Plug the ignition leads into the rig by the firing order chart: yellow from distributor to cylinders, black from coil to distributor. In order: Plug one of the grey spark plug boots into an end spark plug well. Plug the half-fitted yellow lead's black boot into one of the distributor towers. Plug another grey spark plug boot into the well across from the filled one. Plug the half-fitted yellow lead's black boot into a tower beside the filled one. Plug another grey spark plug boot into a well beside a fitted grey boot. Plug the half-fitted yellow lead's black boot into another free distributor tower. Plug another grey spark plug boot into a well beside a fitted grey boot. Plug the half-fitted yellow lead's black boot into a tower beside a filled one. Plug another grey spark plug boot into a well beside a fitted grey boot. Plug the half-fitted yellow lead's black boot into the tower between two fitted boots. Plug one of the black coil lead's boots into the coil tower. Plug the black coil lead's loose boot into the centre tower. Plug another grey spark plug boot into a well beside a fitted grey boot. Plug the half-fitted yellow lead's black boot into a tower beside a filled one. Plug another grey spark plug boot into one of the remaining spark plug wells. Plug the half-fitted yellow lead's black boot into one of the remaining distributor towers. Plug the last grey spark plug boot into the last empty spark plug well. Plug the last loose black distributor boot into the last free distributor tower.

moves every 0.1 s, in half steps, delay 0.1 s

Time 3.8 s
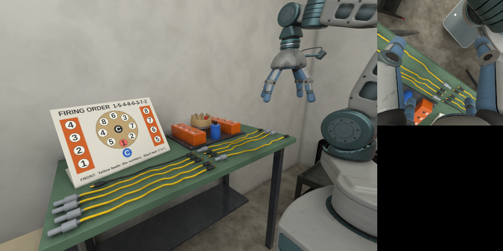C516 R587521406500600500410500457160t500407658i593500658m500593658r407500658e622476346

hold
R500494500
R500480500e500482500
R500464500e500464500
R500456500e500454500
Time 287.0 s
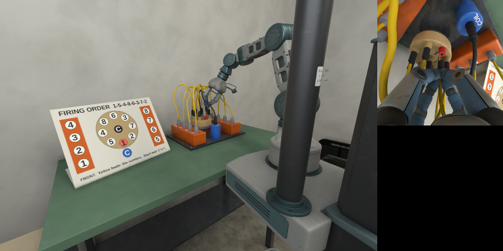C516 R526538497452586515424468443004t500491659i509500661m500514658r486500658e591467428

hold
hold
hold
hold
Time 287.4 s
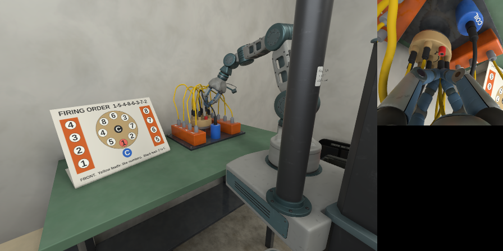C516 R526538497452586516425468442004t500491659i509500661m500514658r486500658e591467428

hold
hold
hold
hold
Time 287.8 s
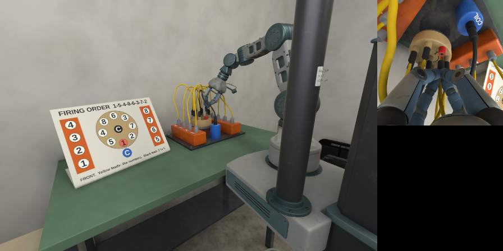C516 R526538497452586516425468442004t500491659i509500661m500514658r486500658e591467428

hold
hold
hold
hold
hold
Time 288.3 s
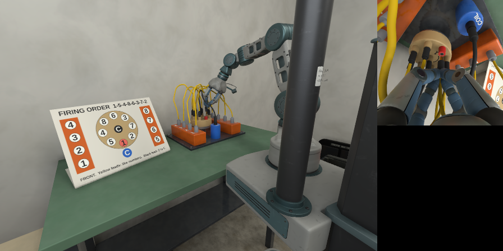C516 R526538497452586516425468442004t500491659i509500661m500514658r486500658e591467428

hold
hold
hold
hold
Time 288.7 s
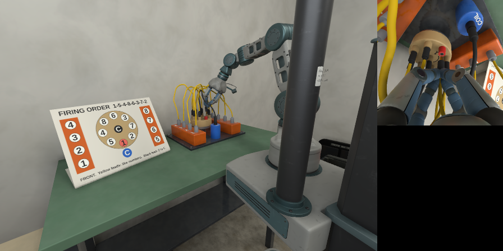C516 R526538497452586516425468442004t500491659i509500661m500514658r486500658e591467428

hold
hold
hold
hold
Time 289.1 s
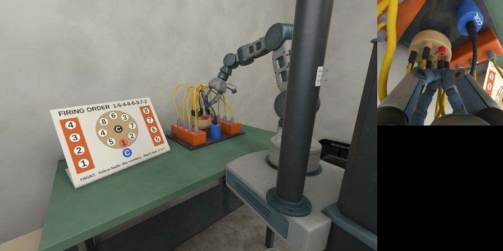C516 R526538497452586516425468442004t500491659i509500661m500514658r486500658e591467428

hold
R498504499501500503500
R498508499501500507500
R501510498500500509500
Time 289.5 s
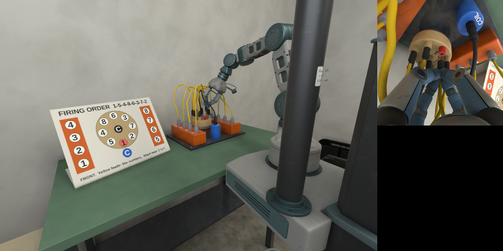C516 R526539497451586516425468442004t500491659i509500661m500514658r486500658e591467428

R503512499500502509500
hold
R500504500
hold
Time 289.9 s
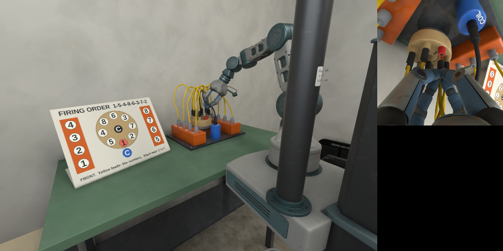C516 R526540497446582517427464442004t500491659i509500661m500514658r486500658e593468427

hold
hold
hold
hold
hold
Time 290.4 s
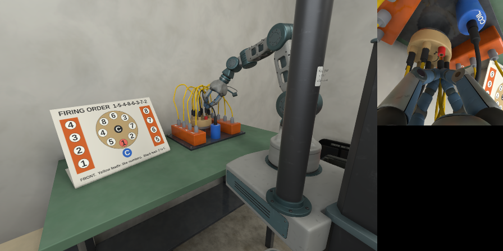C516 R526540497446582517427464442004t500491659i509500661m500514658r486500658e593468427

hold
hold
hold
hold
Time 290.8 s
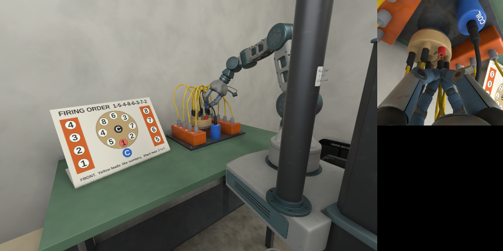C516 R526540497446582517427464443004t500491659i509500661m500514658r486500658e593468427

hold
hold
hold
hold
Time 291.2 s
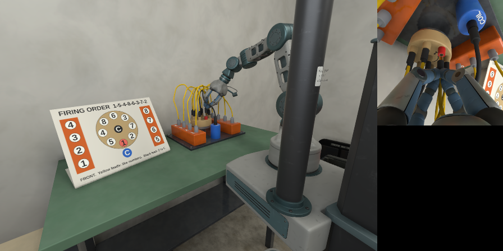C516 R526540497446582517427464443004t500491659i509500661m500514658r486500658e593468427

hold
hold
hold
hold
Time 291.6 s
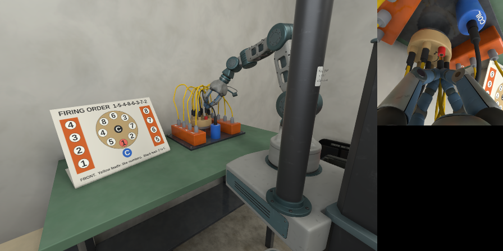C516 R526540497446582517427464443004t500491659i509500661m500514658r486500658e593468427

hold
hold
hold
R497506501497500503500
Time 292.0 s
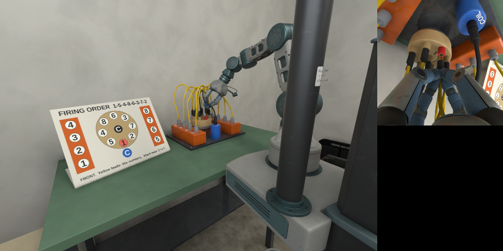C516 R526540497446582517427464443004t500491659i509500661m500514658r486500658e593468427

R497508501495500506500
R499506502
hold
hold
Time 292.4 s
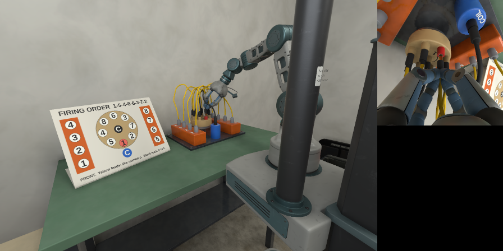C516 R526541497443581515428460443004t500491659i509500661m500514658r486500658e593468429

R500502500
hold
R500504500
R500512500
R502518501499500502500
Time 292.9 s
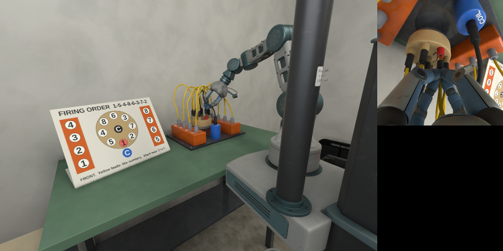C516 R526542497443581515428460443004t500491659i509500661m500514658r486500658e593468429

R502520501
R503522499
R500528500
R500530500499500497500
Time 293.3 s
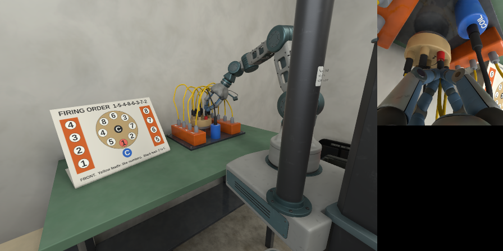C516 R526545497442580515429459443004t500491659i509500660m500514658r486500658e594469430

R503534499t500511495i483500492m500489495r511500495
R500532500t500512494i482500491m500488494r512500494
R500528500t500513494i481500490m500486493r514500493
Rt500514493i480500488m500485492r515500492
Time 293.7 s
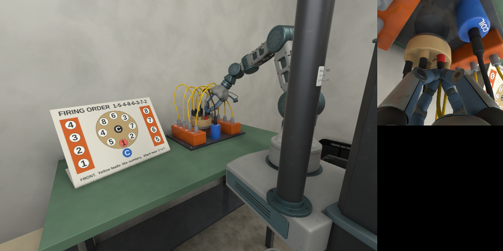C516 R527547497442580516429460442004t500491660i508500661m500514658r485500658e594469430

R500526500i479500488m500484492r517500492
Rt500515492i478500487m500483491r518500491
R500524500
R500514500496500498500t500509493i485500490m500488493r512500493
R500502500500500500500t500498496i500500495m500499497r502500497
R500502500t500489498i511500497m500506499r495500499
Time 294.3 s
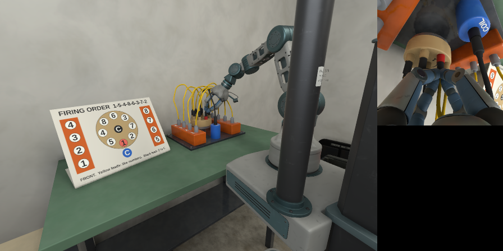C516 R527547497441579516429459442004t500491659i509500660m500514658r486500658e594469430

R500502500i511500498m500507500r494500500
Rm500506501r495500500
R502500501r496500500
R518498495m500501500r496500500
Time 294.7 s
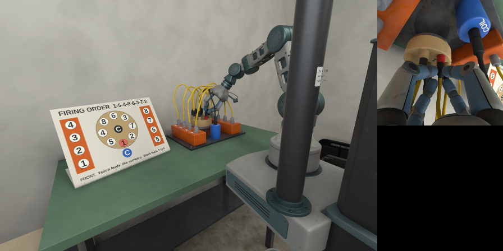C516 R527547497442580516429460442021t500480657i519500657m500521657r480500657e594469429

R536498488
R553506480m500499500
R563516474
R570526468r501500500
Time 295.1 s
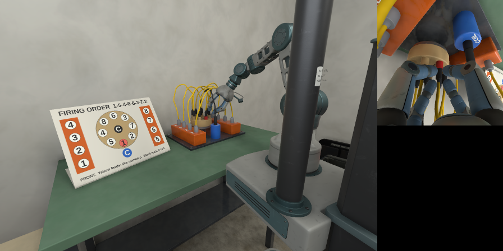C516 R535548494442580516429460442022t500480657i520500658m500521657r477500657e598468426

R574530464r502500500
R582526456
R590518453
R600504456r501500500e553498452
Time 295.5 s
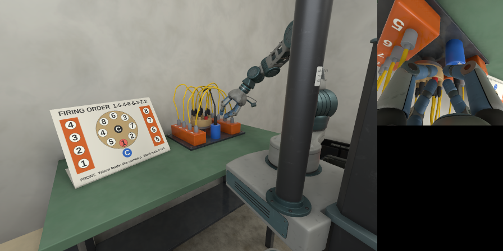C516 R551553486442579516429460442022t500480657i520500658m500521658r479500657e606467419

R604488460498502499500t500494500i506500500m500506500r495500500
R600458464498512495500t500482500i518500500m500518500r483500500
R587432469495522491500t500482500i518500500m500518500r482500500
R569422474494528489500t500487500
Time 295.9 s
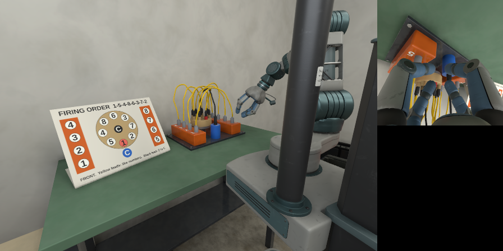C516 R570550478443580518426460445033t500474657i526500658m500526658r475500657e615465407

R555428481493526490500
R541444488495522491500
R528460491496516494500
R513476495
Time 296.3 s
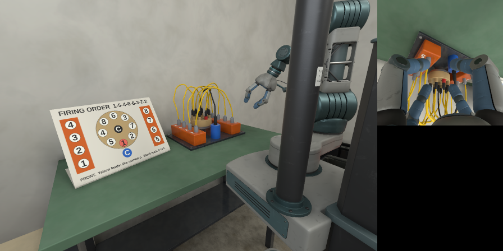C516 R584535474454585526414465462059t500461658i539500658m500539658r461500657e616463392

R504492500
hold
R499500502500500500500
hold
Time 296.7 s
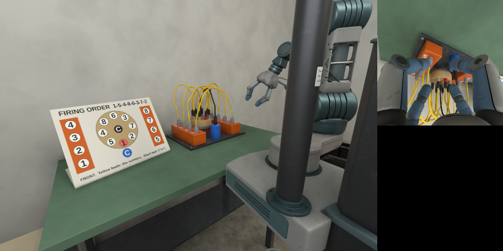C516 R585533473455585526413465464059t500461658i539500658m500539658r461500657e615463390

hold
hold
hold
hold
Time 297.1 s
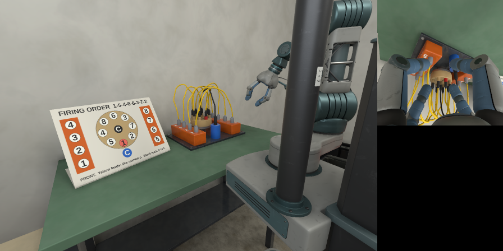C516 R585533473455585526413465464059t500461658i539500658m500539658r461500657e615463390

hold
hold
hold
hold
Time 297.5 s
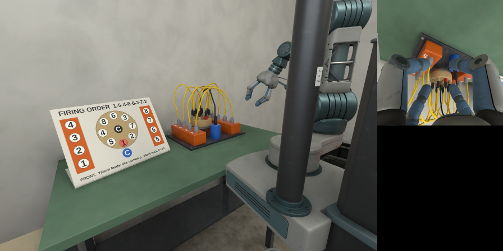C516 R585533473455585526413465464059t500461658i539500658m500539658r461500657e615463390

done
